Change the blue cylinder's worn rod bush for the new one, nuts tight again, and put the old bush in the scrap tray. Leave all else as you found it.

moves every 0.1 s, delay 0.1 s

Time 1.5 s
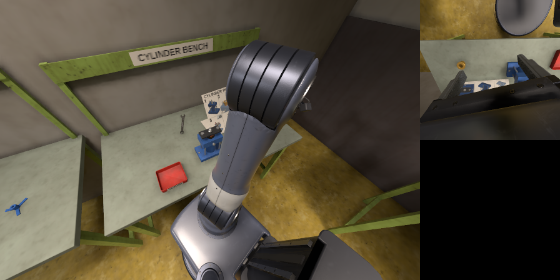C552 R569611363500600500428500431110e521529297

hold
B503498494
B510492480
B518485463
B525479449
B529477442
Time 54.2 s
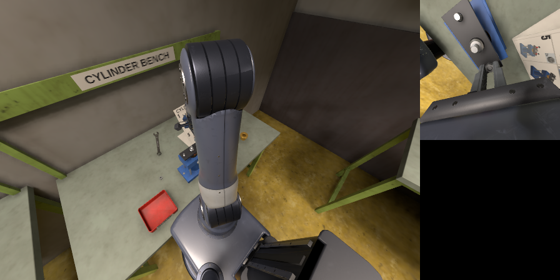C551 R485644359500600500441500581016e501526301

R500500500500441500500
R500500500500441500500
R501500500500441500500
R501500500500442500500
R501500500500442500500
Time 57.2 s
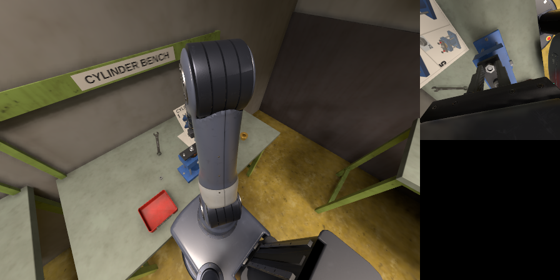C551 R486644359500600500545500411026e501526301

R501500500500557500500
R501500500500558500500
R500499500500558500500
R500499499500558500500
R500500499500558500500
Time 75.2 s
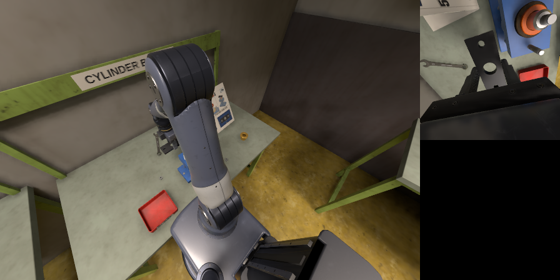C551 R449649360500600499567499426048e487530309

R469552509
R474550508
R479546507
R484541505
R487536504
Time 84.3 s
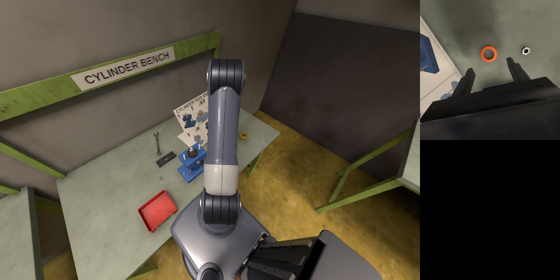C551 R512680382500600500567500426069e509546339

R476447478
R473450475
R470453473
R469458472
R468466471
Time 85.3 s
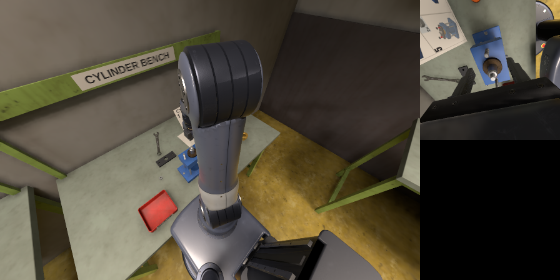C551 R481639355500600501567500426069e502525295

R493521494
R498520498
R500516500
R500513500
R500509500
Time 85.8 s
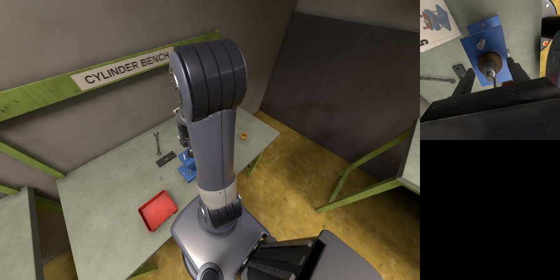C551 R476649351500600500567500426069e498526301

R500506500500500500460
R501502500500500500460
R501500500500500500460
R500500500500501500460
R500500500500500500490
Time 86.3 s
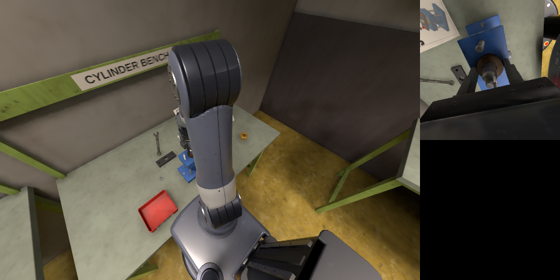C551 R476652351500600500567500426054e497527303

R500500500500500500490
R500500500500500500490
hold
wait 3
R501487500
R501474500
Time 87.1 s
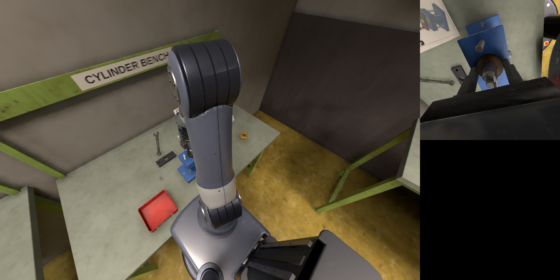C551 R476652351500600500567500426054e497527303

R500467500
R500465500
R500464500
R500466498
R495473492
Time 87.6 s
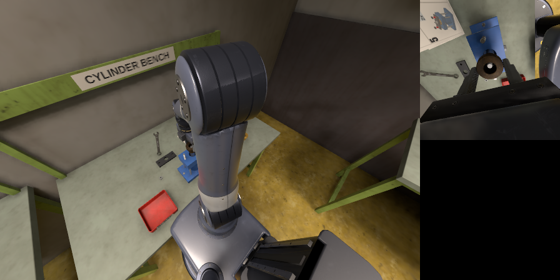C551 R476635351500600500567500426054e503524291

R489480484500501500500
R480494471
R473508460500501501500
R469516454500502501500
R468520452
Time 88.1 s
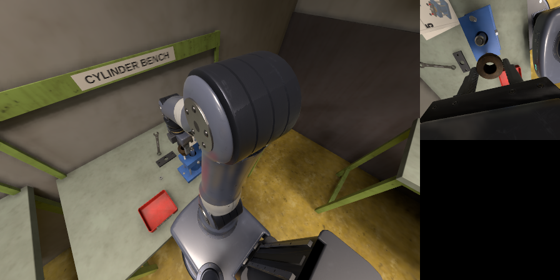C551 R468629339500600500566500425054e507523281

R468524451499502500500
R468526452499502500500
R468528453499502501500
R470529455499502501500
R473529459
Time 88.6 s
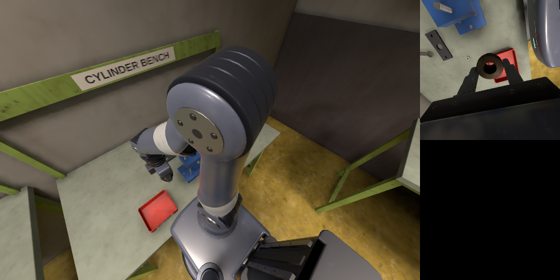C551 R450643313500600501563500422054e501524284

R476529463500501501500
R480529469500502501500
R484528475
R488526482499501500500
R491525487
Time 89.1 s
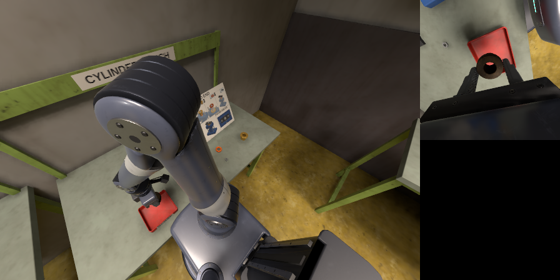C551 R438659295500600501561501420054e481527286

R495521493
R498516497500501500500
R500508499
hold
hold
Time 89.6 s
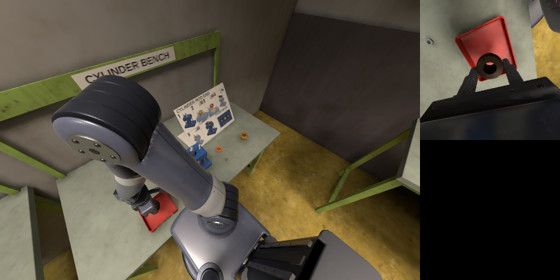C551 R435669291500600500560500420054e468533286

hold
hold
R501499501
R502499501
hold
R501498501
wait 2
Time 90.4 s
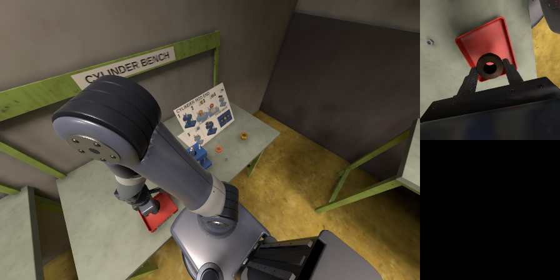C551 R436669291500600500560500420054e468533286

R501509500
R501519500
R501524500
R501523500
R501519500
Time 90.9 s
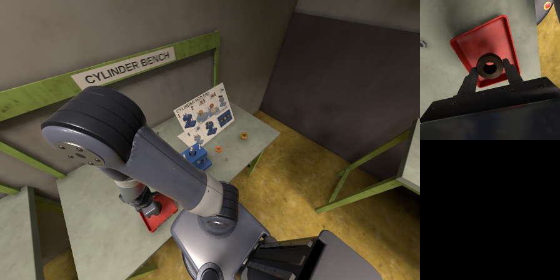C551 R436678291500600500560500420054e460537287

R501514501
R501508501
R501505500500500500515
hold
hold
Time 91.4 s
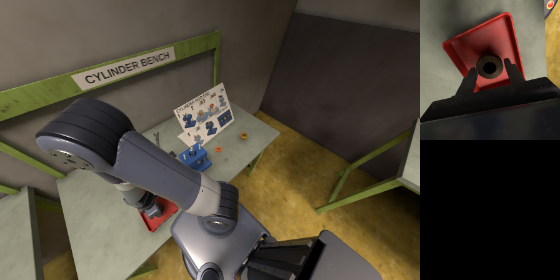C551 R435684291500600500560500420063e452543289

hold
hold
hold
R502487501500500501504
R504473502
R511462505
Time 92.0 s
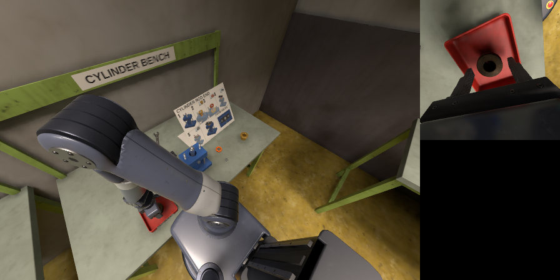C551 R436680291500600500560501420073e454541288

R519459510500499500500
R530459517
R539462522500499499500
R545466526
R548472530
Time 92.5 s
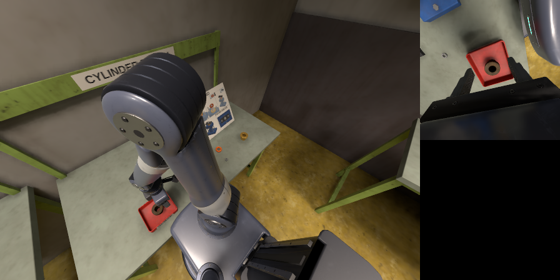C551 R450659299499600500561501421073e484527287

R550478533500499499500
R550482534
R549486535
R550489538501499499500
R549493539
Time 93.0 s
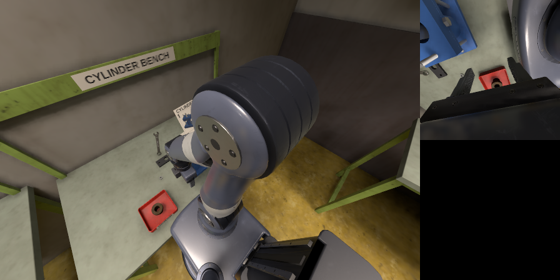C551 R476648317499600500562500421073e509523278

R549495540500499499500
R549498542500499499500
R548500543
R547502544501499499500
R546505545
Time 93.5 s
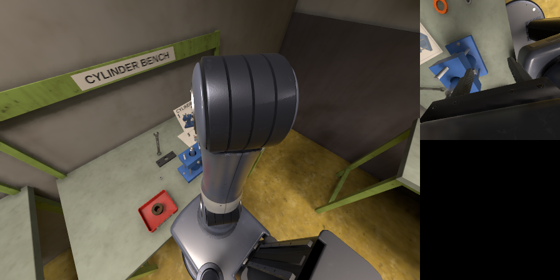C551 R502647339499600499563500422073e507523283

R545507546
R544509546501499498500
R544511547
R543513547500499499500
R541516547
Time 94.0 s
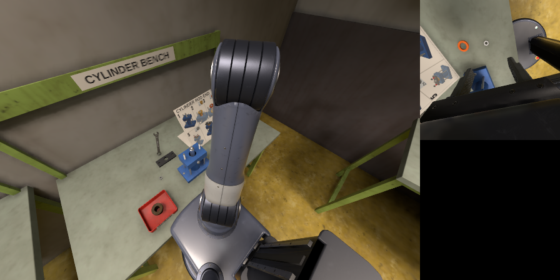C551 R524650360499600500564500423073e513527307

R539518547501499499500
R537519548501499499500
R535520547
R532522543501499500500
R528522539
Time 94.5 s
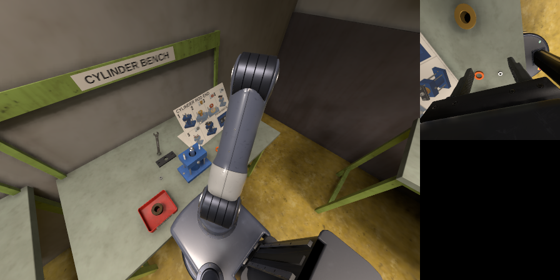C551 R546660388500600500565500424073e525540330

R524521535
R519520531
R515519526500499499500
R512518521
R508516514
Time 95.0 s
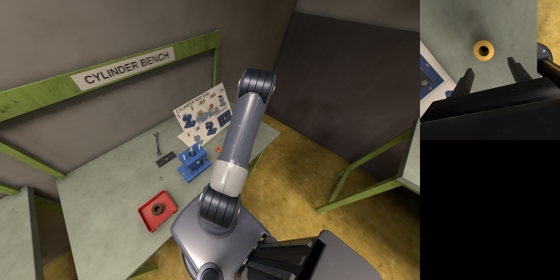C551 R557671404500600499567500425073e533556344

R506513509
R503507505
hold
hold
R499499499
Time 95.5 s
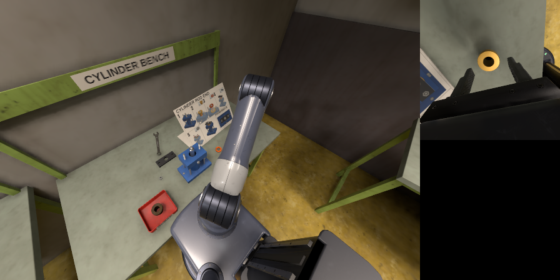C551 R559676408500600500567500425073e535562349

hold
hold
R499499498
R498499498
hold
hold
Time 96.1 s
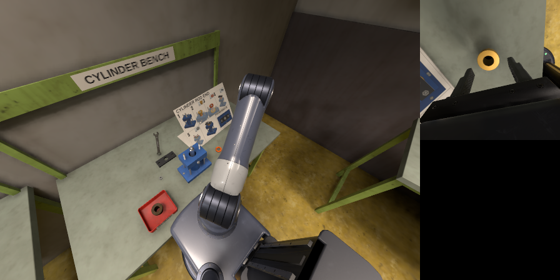C551 R559676408500600500567500425073e535562348

R500499499
hold
R499503499
R498509500
R498514501
R499515501
R499514500
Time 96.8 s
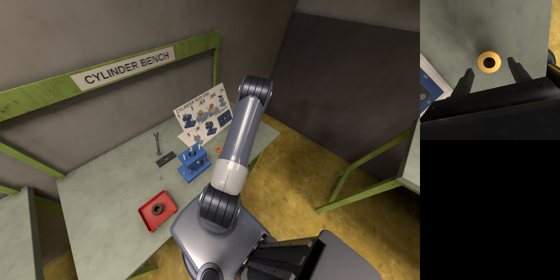C551 R558680408500600500567500425073e535564350

R499511500
R500508500
R500505500
R500503499
hold
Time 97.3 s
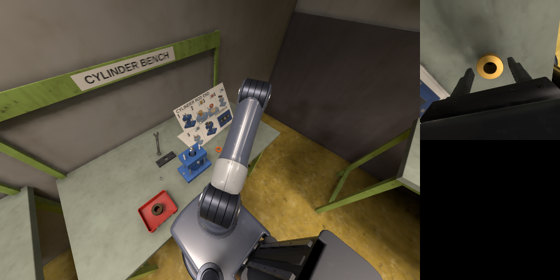C551 R558685408500600500567500425073e536567352

hold
R500499499500500500460
R500499499500500500460
R500499500500500500460
R499499500500500500460
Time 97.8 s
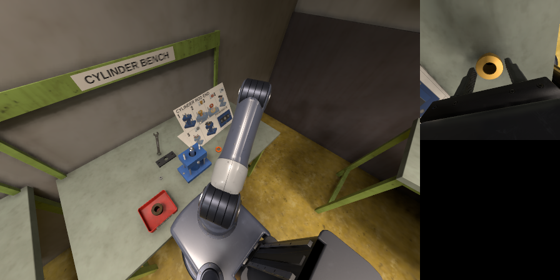C551 R558686408500600500567500425057e536567352

R499499499501500500460
R499499499501500500490
R500499499500500500490
R500500499500500500490
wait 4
R496488497
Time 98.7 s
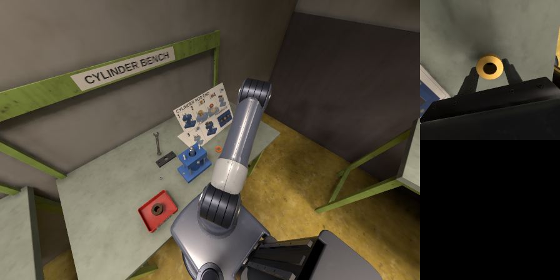C551 R558686408500600500567500425052e536567352

R492475494
R484465489500500500500
R476462483
R468460478
R463460474
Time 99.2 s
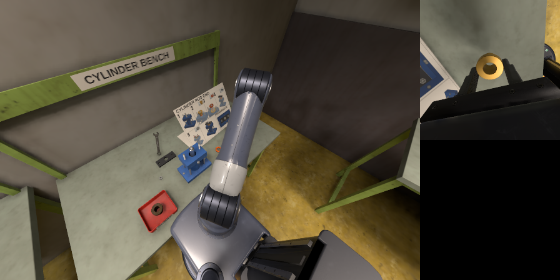C551 R550671402500600500567500425052e531556345

R461461472
R460462471
R459464470
R458465470
R456466469
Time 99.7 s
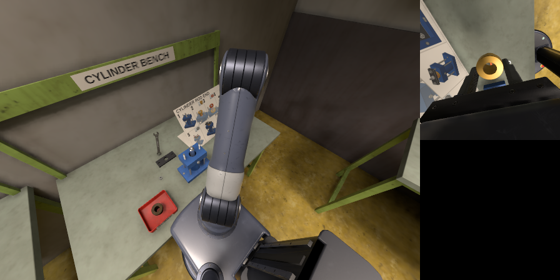C551 R529651387500600500567500425052e518538327

R456467469
R456469469
R455471469
R456474469
R457476469
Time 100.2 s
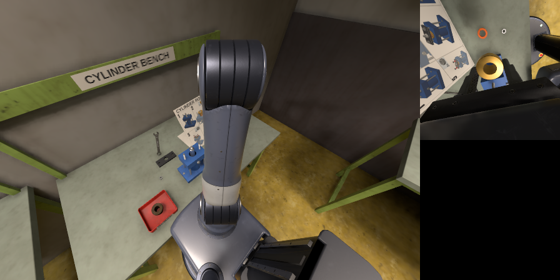C551 R505635371500600500567500425052e507527305

R460480472
R463484475
R467488478
R471491480
R476495483
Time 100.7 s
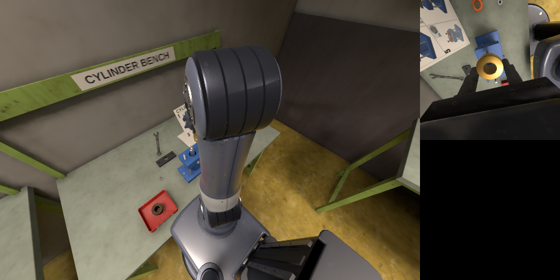C551 R485627357500600500567500425052e505524288

R480499486
R486503491
R491506495
R496504498
R499500499
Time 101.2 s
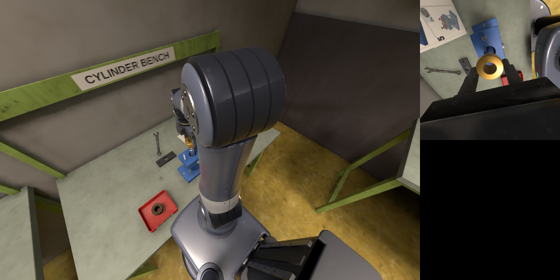C551 R477628351500600500567500425052e505524286

hold
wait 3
R501499501
hold
hold
hold
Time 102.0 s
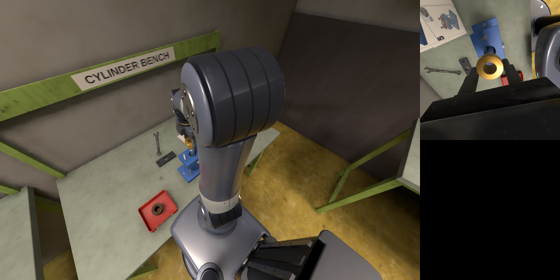C551 R477628351500600500567500425052e505524286

R500505500
R499512500
R499515500
R500515499
R501514499
R501514500
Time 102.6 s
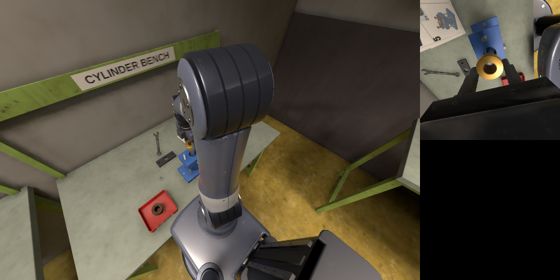C551 R476634351500600500567500425052e503524290

R500515500
R500514500
R500514500
R500514500
R500515500
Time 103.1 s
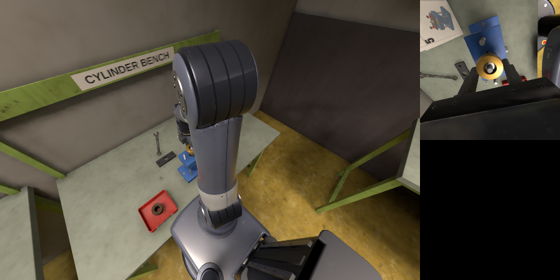C551 R476642351500600500567500425052e500525296

R500514500
R500512500
R500510500
R500507500
R500504500
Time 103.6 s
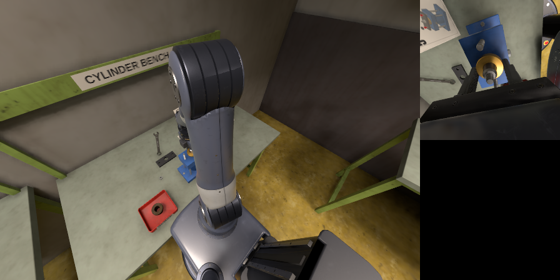C551 R476651351500600500567500425052e497527302

hold
hold
hold
R500500500500500500516
hold
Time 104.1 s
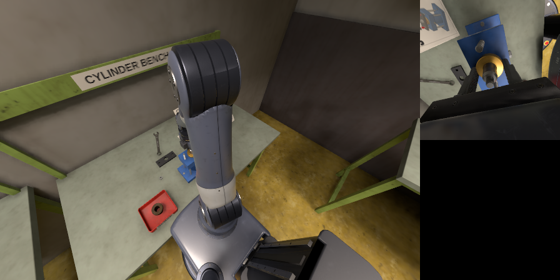C551 R476652351500600500567500425053e497527304

hold
hold
hold
hold
R501488500500500500490
R503476502
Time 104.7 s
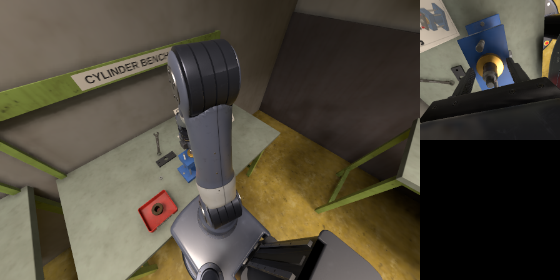C551 R476652351500600500567500425068e497527304

R512472509
R522476519
R531488528
R538502534
R540518536
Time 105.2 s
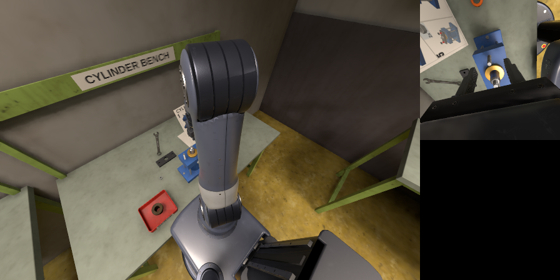C551 R487641361500600500567500425058e502525299

R538530534
R534539530
R529543526
R524542521
R520540518
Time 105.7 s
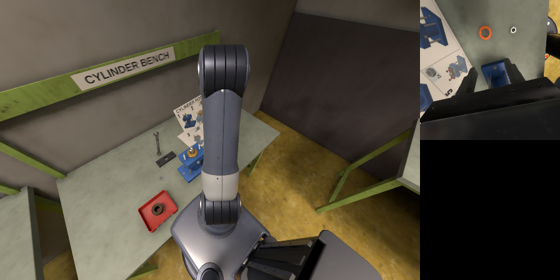C551 R505659377500600499567500425058e506534322

R516537514
R512534511501500500500
R510529509
R507525506
R505520504
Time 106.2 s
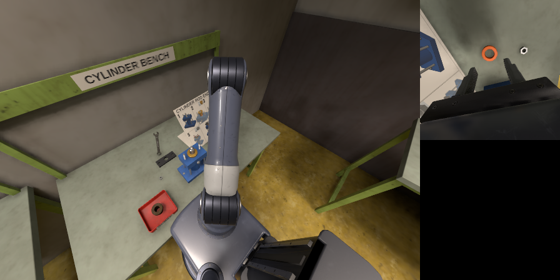C551 R513678384500600500567500425058e510546340

R503515502
R501509501
hold
hold
hold
R500499499
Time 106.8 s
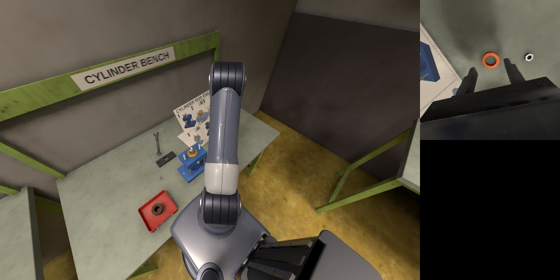C551 R514684385500600500567500425058e511551345

hold
R500499498
hold
R500499499
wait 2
R501506499
R501513499
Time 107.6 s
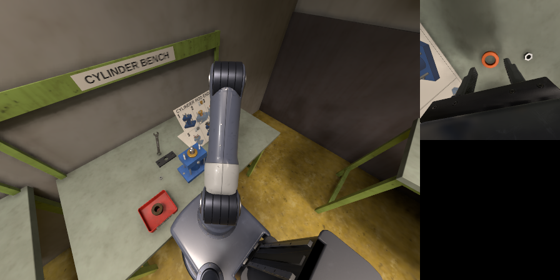C551 R514684384500600500567500425058e511550344

R501515499
R500514499
R500512500
R500510500
R500506500
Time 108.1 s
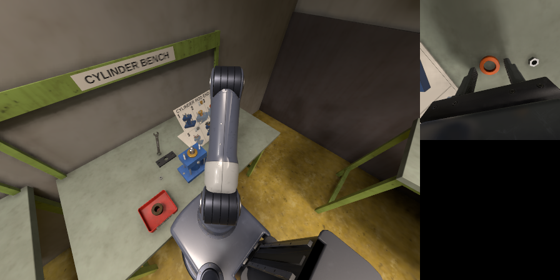C551 R514691384500600500566500425058e512555349

R500504499
R500502499
hold
hold
R500499499500500500479
hold
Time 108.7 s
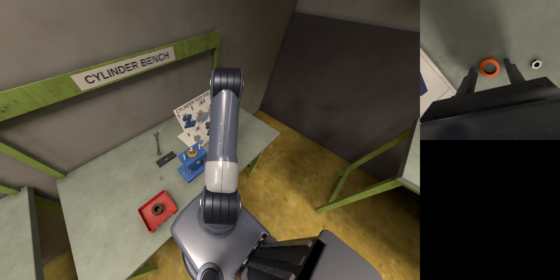C551 R514693384500600500567500425058e512557350

hold
hold
hold
hold
R500500500500500500495
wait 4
R500488499
